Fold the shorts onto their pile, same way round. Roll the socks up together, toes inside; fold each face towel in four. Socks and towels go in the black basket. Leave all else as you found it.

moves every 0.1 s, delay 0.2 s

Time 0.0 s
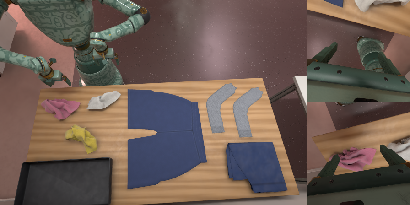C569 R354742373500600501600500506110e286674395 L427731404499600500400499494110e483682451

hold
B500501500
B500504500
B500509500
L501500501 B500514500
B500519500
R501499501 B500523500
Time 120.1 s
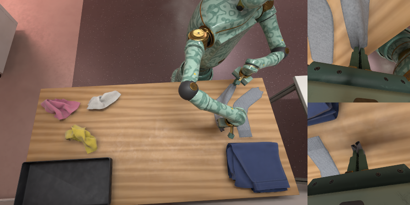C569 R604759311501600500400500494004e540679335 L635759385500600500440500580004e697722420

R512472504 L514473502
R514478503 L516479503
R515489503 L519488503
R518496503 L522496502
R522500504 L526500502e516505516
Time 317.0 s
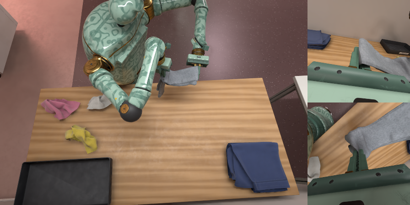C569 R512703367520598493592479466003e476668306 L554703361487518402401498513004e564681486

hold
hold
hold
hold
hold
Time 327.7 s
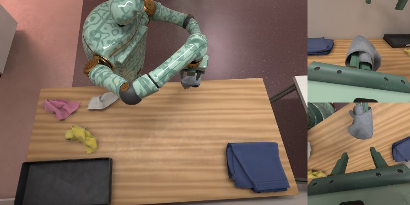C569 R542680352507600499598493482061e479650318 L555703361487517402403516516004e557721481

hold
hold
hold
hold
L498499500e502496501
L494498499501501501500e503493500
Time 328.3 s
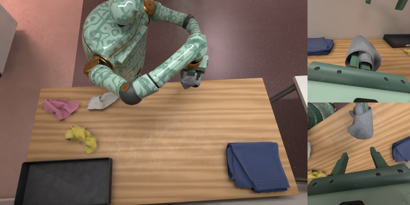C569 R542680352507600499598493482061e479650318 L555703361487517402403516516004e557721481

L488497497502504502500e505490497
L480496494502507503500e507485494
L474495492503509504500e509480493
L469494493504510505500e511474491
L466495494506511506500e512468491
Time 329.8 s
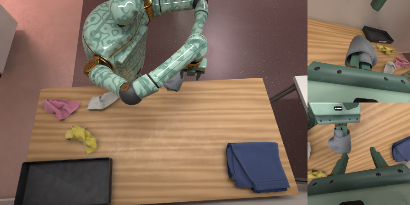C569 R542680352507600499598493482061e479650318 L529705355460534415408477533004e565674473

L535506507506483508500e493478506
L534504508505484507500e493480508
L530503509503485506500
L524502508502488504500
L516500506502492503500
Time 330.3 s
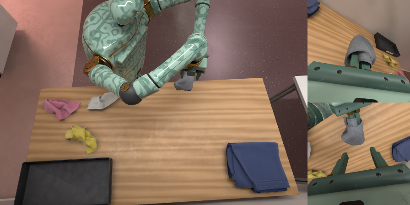C569 R542680352507600499598493482061e479650317 L544708358478540411407463506004e561661476

L507499503
hold
hold
hold
hold
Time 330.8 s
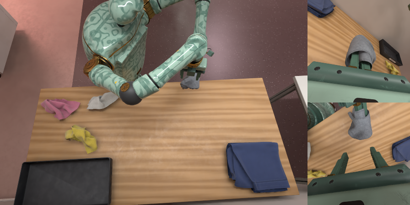C569 R542680352507600499598493482061e479650317 L554709361490542410410458491004e560658478

hold
hold
hold
hold
hold
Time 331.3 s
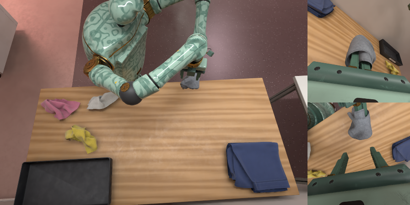C569 R542680352507600499598493482061e479650317 L554709361489542410410458491004e560658478

hold
hold
hold
hold
hold
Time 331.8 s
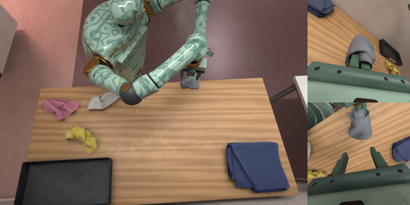C569 R542680352507600499598493482061e479650317 L554709361489542410410458491004e560658478

hold
hold
hold
hold
hold
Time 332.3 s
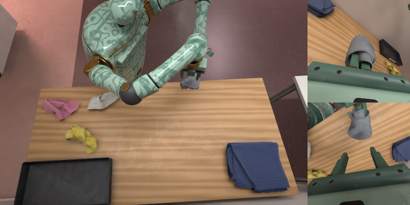C569 R542680352507600499598493482061e479650317 L554709361489542410410458491004e560658478

hold
hold
hold
hold
hold
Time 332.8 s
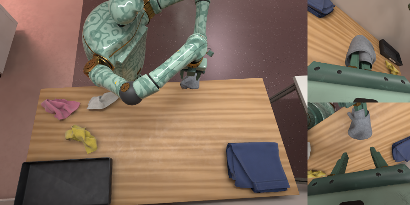C569 R542680352507600499598493482061e479650317 L554709361489542410410458491004e560658478

L500500500501498502500
L500500501502496505500
L500500501504494508500
L500500500506492511500
L500501500507490516500
L500501501508487521500
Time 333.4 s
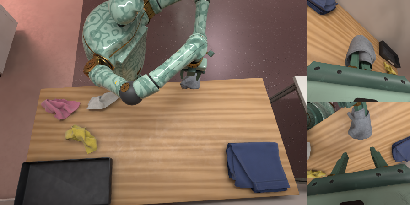C569 R542680352507600499598493482061e479650317 L554709361491544411414452485004e559655477

L500501502508485526500
L499501501508483530500e490482489
L498500501507482535500e490484489
L498499500505480539500e493489492
L499498500501480541500e498497497
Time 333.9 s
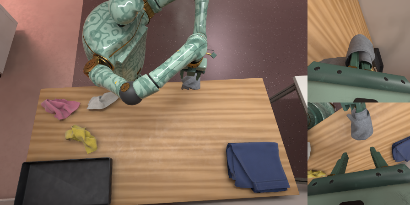C569 R542680352507600499598493482061e479650318 L554710361492553416447426458004e554646472

L499497500498480540500
L500497499496481535500e512520512
L500498499495484529500
L500498499495488521500
L500498500496492513500
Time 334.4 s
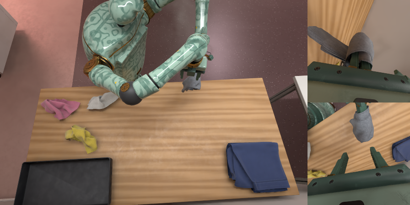C569 R542680352507600499598493482061e479650317 L554710361487547413523416451003e554647472

L500498501497496507500
L500499501499498504500
hold
hold
hold
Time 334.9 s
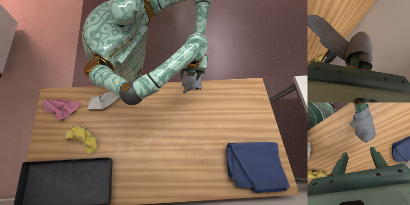C569 R542680352507600499598493482061e479650318 L554709361489539408548422461003e560661479

L500499500499500500500
hold
hold
hold
hold
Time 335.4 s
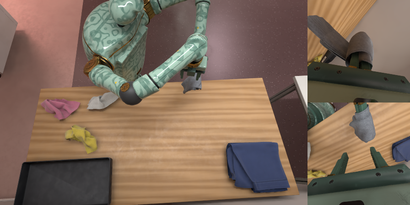C569 R542680352507600499598493482061e479650318 L554709361489538408549422461003e561661479

hold
hold
hold
hold
hold
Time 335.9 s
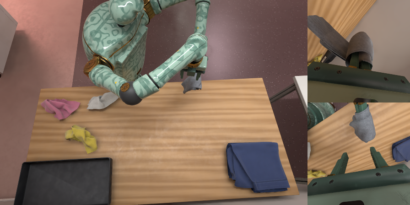C569 R542680352507600499598493482061e479650318 L554709361489538408549422461003e561661479

hold
hold
hold
hold
hold
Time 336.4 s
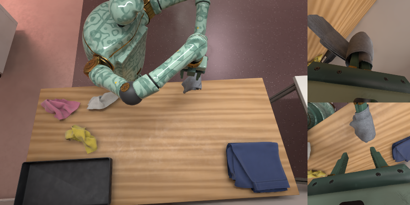C569 R542680352507600499598493482061e479650318 L554709361489538408549422461003e561661479

L499500500500499501500
L498500500501497504500
L498500500502496508500e502508502
L498501499503494512500e504511501
L496501498504493516500e504514501
Re500499500 L496500499504493517500e500497496
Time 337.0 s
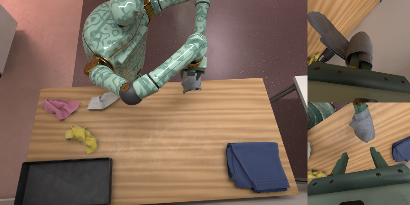C569 R542680352507600499598493482061e479650318 L553709361490539409554425462003e562664480

Re500501500 L494502499504495516500e493474489
L497501499503495514500e488463485
L501500499503492516500e495483493
Re500500501 L501499500503489526500e505515505
L500500501503486540500e512538513
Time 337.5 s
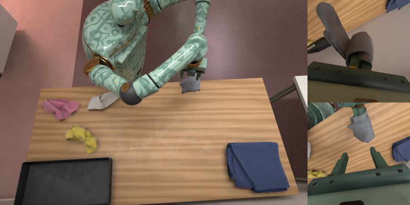C569 R542680351507600499598493482061e479650318 L552710360488543410579449465003e560659476

L499499501501484550500
L499499501498483554500
L501497501495483551500
L504498502493486542500
L506498503493489531500
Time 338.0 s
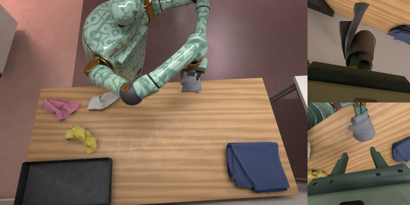C569 R542680351507600499598493482061e479650317 L552710360483532407596525491003e564673481

L505499503494492521500
L503499502496495513500
L501500501498498507500
hold
hold
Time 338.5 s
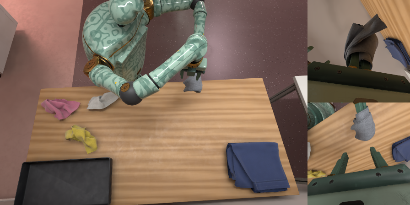C569 R542680352507600499598493482061e479650317 L554709361487516402576564500003e564688486

hold
hold
hold
hold
hold
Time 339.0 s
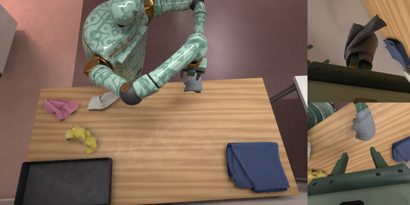C569 R542680352507600499598493482061e479650317 L555709361487516402576565500003e564689487

hold
hold
hold
hold
hold
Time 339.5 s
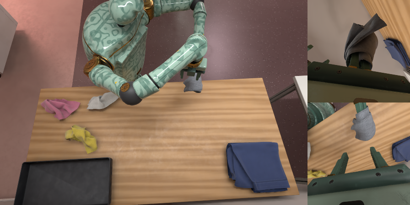C569 R542680352507600499598493482061e479650317 L554709361487516402576565500003e564689486

L500499499499499503500
L500500496498498508500
L502501492497497515500
L505503489495496521500
L509505489494495526500
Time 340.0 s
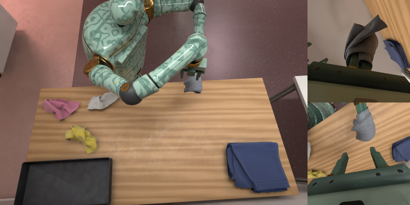C569 R542680352507600499598493482061e479650317 L555709359487513402570571500003e564691486

L513506491494493529500
L517508494494492529500
L519511497494493527500
L518512500495493523500
L513509502496495517500
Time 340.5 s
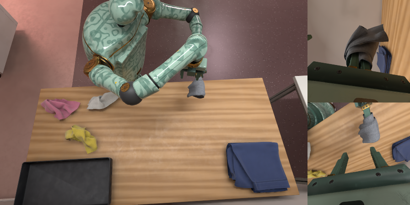C569 R542680352507600499598493482061e479650317 L562713354495499400528596497003e561710482

L507505502498497509500
hold
hold
hold
hold
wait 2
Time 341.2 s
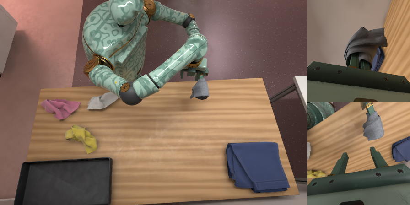C569 R542680352507600499598493482061e479650317 L567716355502494400508599494003e557721482

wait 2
R500500501500500500503
R503504501499499498500
R507509500499498496505
R511514500500497494500
R514518500500496493505
R515520500499495492500
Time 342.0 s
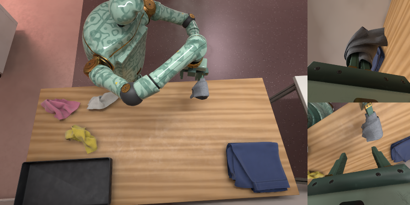C569 R544682352510599498598490484069e480652317 L567716355502494400508599494003e557721482

R515520500499495492506
R515519501499496491500
R516519501499496491505
R515519501500495492500
R515520500500495492505
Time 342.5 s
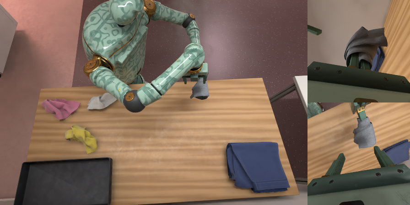C569 R552693352524597499597476492080e482661313 L567716355502494400508599494003e557721482

R515519500499496491500
R515518500499496491503
R511514501500497494500
R507510501500497496500
R504505500
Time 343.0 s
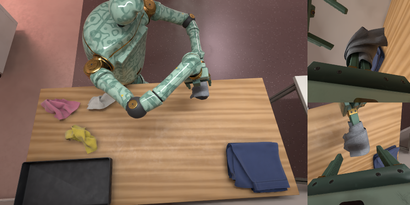C569 R560703352539592500592461500093e482671310 L567716355502494400508599494003e557721482

hold
hold
hold
L500499500500499493500
L500499500500499483500
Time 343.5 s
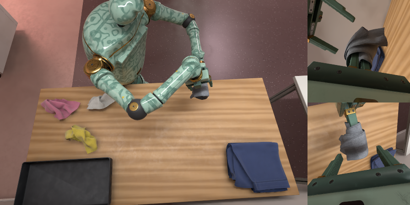C569 R563706352542591501591458502093e483674310 L567716355502494400508599494003e557721482

L499499500500499472500
L499499500501498464500
L499499500501497461500
L500499501501497460500
L499500501501498461500
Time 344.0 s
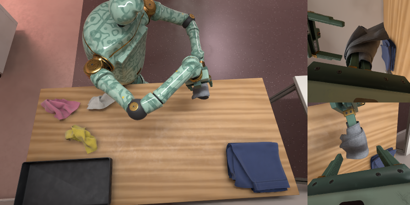C569 R563706352542591501591458502093e483674310 L567716355502494400551586496003e557721482

L499500500501498461500
L499499500501498460500
L500499500501498460500
L500499500501498461500
L499499500501497461500
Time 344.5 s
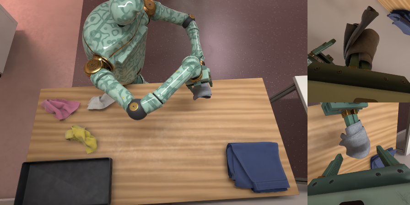C569 R563706352542591501591458502093e483674310 L567716355502493400596528500003e557721482

L499500501501497460500
L500499501501498460500
L499500500501498460500
L499499500501498461500e503493500
L500499500501497460500e509479501
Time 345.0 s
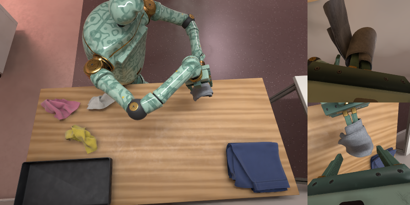C569 R563706352542591501591458502093e483674310 L567716355502493400590457505003e557722482

L500499500501498460500e510477501
L499499501502498460500e506486500
L500500501502498461500
L500499500501498460500e500498500
L499499500501497460500e500498499
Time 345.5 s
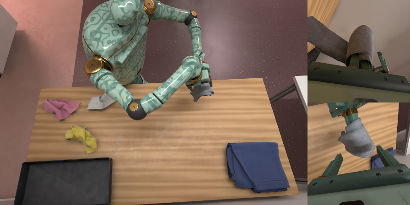C569 R563706352542591501591458502093e483674310 L567716355502494400537407507003e560715482

L499499500501497460500
L499499500501498460500e501499500
L499499500501498460500e501498500
L500500501501497460500e501498500
L500499501501497460500
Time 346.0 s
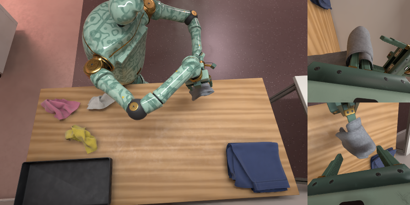C569 R563706352542591501591458502093e483674310 L567716355502493400465406506003e560714482

L499499500502498460500e501499500
L499499500502498460500
L500500500501498461500e501498500
L500500500501498468500
L499499500501498477500e500498500
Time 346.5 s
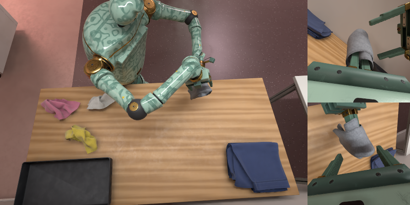C569 R563706352542591501591458502093e483674310 L567716355502494400411454501003e560714482

L499499501500499488500
hold
L500500500500500499500
hold
hold
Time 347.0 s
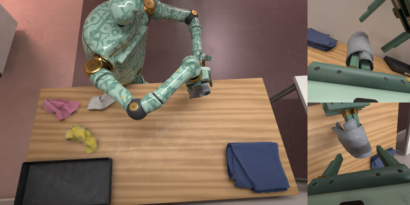C569 R563706352542591501591458502093e483674310 L567716355502494400402481499003e560713482

hold
hold
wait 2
L499500501500500506500
L499500501499501514500
L499500500499501522500e500500500
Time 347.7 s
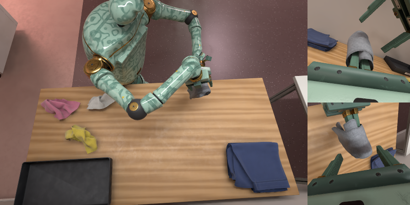C569 R563706352542591501591458502093e483674310 L567716355502494400402480499003e560713482

L499499500499502528500
L499498500499502531500e500500500
L500499500499502532500e501499500
L500499500499502532500
L499500500499502532500e499502500
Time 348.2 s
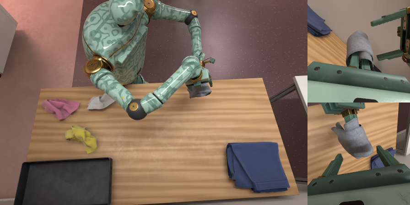C569 R563706352542591501591458502093e483674310 L567716355503493400422438502003e560714482

L499499500499502532500
L499499501499502533500e499502500
L499500501499502532500
L500500500499502532500e499502500
L499499500498502532500
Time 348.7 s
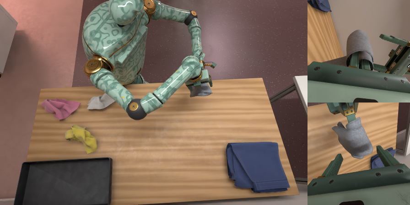C569 R563706352542591501591458502093e483674310 L567716355502494400465406505003e560715482

L499499500498502532500e503492500
L499500500499502533500
L500499500499502531500
L500499501499502526500
L500499501500501518500
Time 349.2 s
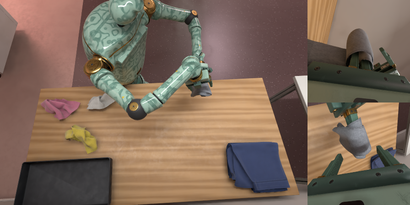C569 R563706352542591501591458502093e483674310 L567716355502493400530405507003e560713482

L499499500500500510500
L499499500
hold
hold
hold
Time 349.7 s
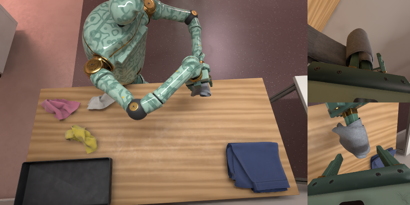C569 R563706352542591501591458502093e483674310 L567716355503494400551414507003e560714482

hold
hold
hold
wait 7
L499500500500501507500e500499500
L499500500499501514500
